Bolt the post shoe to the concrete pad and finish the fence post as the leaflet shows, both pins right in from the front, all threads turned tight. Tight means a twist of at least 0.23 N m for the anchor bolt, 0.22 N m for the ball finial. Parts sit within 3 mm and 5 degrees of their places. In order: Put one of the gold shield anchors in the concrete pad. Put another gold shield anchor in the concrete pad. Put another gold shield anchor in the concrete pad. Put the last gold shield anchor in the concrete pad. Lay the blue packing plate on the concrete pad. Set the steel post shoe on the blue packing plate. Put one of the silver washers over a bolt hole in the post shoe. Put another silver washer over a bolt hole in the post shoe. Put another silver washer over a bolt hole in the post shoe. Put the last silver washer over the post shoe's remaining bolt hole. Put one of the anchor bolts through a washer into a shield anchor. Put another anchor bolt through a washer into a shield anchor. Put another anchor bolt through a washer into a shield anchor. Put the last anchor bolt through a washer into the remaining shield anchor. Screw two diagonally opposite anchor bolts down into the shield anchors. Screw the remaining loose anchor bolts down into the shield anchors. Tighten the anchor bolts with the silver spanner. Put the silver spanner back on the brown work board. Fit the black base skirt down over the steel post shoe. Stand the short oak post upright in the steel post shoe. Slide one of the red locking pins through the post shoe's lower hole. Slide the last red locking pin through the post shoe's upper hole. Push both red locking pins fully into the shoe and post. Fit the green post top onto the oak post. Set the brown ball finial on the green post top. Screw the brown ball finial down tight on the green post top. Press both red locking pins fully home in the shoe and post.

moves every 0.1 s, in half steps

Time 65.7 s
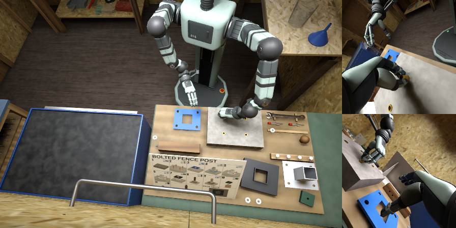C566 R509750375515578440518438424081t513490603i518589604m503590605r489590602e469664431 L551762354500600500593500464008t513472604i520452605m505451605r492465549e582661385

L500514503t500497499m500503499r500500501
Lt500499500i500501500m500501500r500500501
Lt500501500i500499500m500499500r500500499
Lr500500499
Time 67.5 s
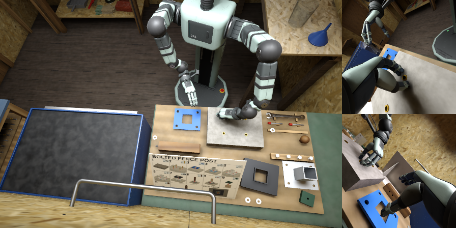C566 R509750375515578440518438424081t513490603i518589604m503590605r489590602e469664431 L551764354500600500593500464024t513479605i520443606m506443605r492466555e582662384

R475494510503498503500e478494507
R452488516506496502500e467486514
R428482522507494501500e467478519
R417480526507492504500e458474524
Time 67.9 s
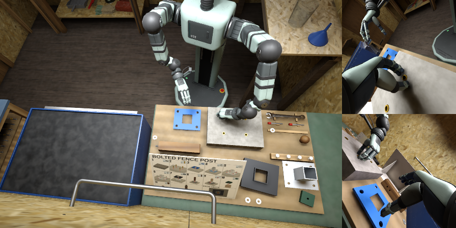C566 R497748379515581444523442422081t513490603i518589604m503590605r489590602e464661434 L551764354500600500593500464024t513479605i520443606m506443605r492466555e582662384

R410478528509490505500e446470535
R406478530510490504500
R403478530510490504500
R402476531512490505500
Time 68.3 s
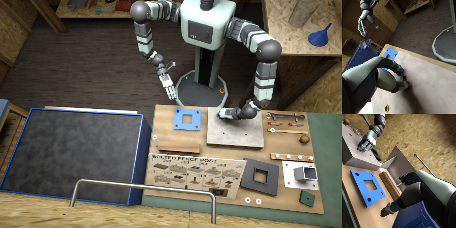C566 R476743386516586452531449420081t513490603i518589604m503590605r489590602e452654443 L551764354500600500593500464024t513479605i520443606m506443605r492466555e582663384

R402478531512490505500
R403478530512490505500 L500498503
R401478528512490505500
R404478528510490504500
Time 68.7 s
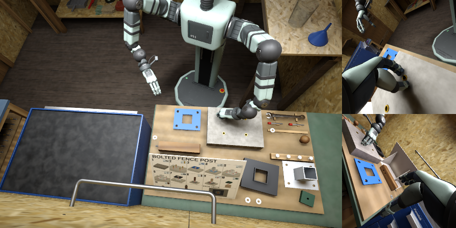C566 R454739393516590461539457418081t513490603i518589604m503590605r489590602e444648455 L551764354500600500593500464024t513479605i520443606m506443605r492466555e582663384

R404478528510490504500e477492530
R403478530512490505500
R407478528510490506500
R407478528510492506500
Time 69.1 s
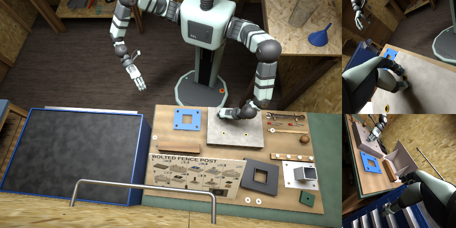C566 R433734399515594469547466419081t513490603i518589604m503590605r489590602e438647463 L551764354500600500593500464024t513479605i520443606m506443605r492466555e582663384

R414480526509492505500
R425482522507492504500
R438486520507494504500
R452488516506494502500
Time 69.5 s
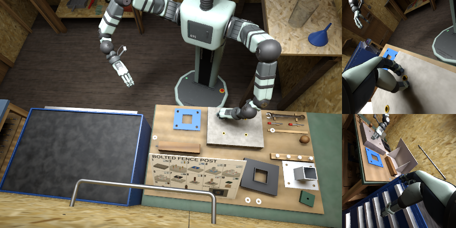C566 R417731405514596476552472419081t513490603i518589604m503590605r489590602e431650468 L551764354500600500593500464024t513479605i520443606m506443605r492466555e582662384

R474492509
hold
hold
hold
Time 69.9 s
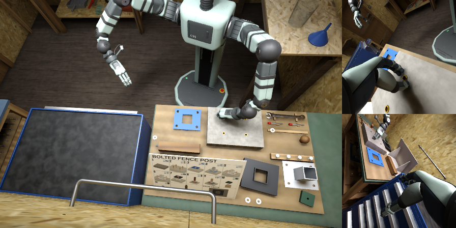C566 R415730405514596477553473420081t513490603i518589604m503590605r489590602e430652469 L551764354500600500593500464024t513479605i520443606m506443605r492466555e582662384

hold
hold
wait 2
L500478503
L497460503500496500500t500501500i500499500m500499500
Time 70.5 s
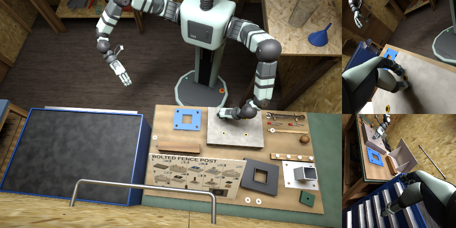C566 R415730405514596477553473420081t513490603i518589604m503590605r489590602e430652469 L551762354500600500593500464024t513479605i520443606m506443605r492466555e582661385

R503498503 L486466507500484500500t500504500i500495500m500495500
L474482512500472500500t500508500i500492500m500492500
L467494511500468500500t500510500i500490500m500490500e501482511
L465500510500464500500t500510500i500490500m500490500e499486510
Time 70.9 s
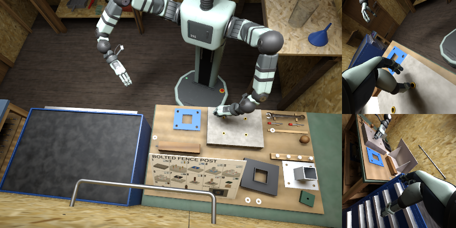C566 R415730405514596477553473420081t513490603i518589604m503590605r489590602e430651469 L546757356501600500598500481039t513486605i520435606m506435606r492466555e583655388

L467504511499464502500
L465504512499464502500
L465502512500464500500
L467502514500464500500
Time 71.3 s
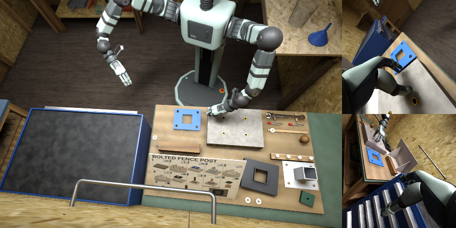C566 R415730405514596477553473420081t513490603i518589604m503590605r489590602e430651469 L538758358500600500600500509051t513492605i520428606m506428605r492466555e580652390

L465504512500464500500
L467504511500464500500
L467504511497464500500
L465502512497464500500
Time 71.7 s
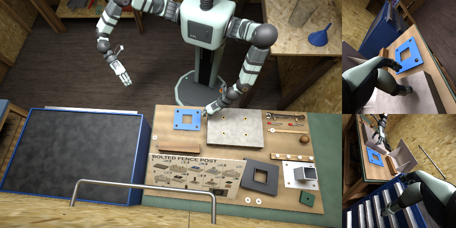C566 R415730405514596477553473420081t513490603i518589604m503590605r489590602e430651469 L530759361500600500593500536052t513493605i520428606m506428605r492466555e575650392

L465502512500464500500
L467504511500466500500
L467506511500464500500
L467504511500464500500
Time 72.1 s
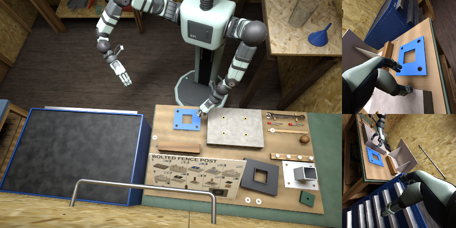C566 R415730405514596477553473420081t513490603i518589604m503590605r489590602e430651469 L523760363500600500580500560052t513493605i520428606m506428605r492466555e564648395

L467504514500464500500
L465504512500464500500
L467504511500464500500
L467504511500464500500
